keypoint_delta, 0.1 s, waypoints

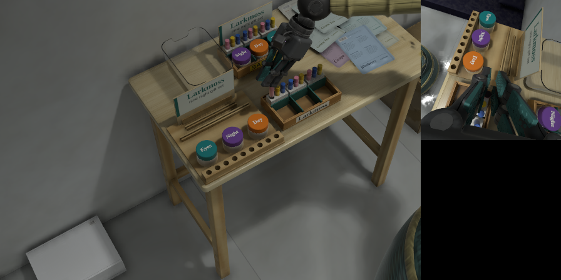R 76 1187 1037, -49 82 -30, -51 1 86, 12. Camera 1324, -5 81 58, 100 6 0

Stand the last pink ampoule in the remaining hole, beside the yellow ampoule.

R500510500497500504501500496
